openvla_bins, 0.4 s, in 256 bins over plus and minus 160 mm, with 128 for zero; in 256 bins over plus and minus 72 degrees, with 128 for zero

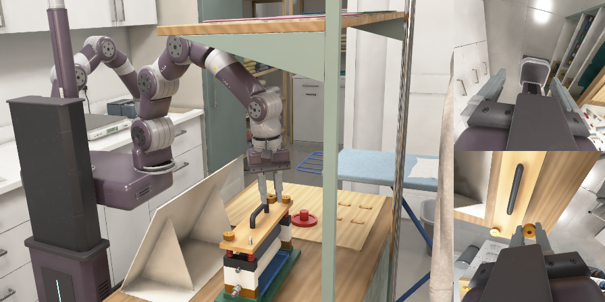R 107 112 1105, 10 95 28, 99 -12 6, 26. L -321 -1 1864, 4 96 28, 89 9 -45, 94. Base. Camera 693, -5 -96 -28

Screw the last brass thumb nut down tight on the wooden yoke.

87 147 95 127 100 122 1 128 128 128 128 128 128 255 128 128 128
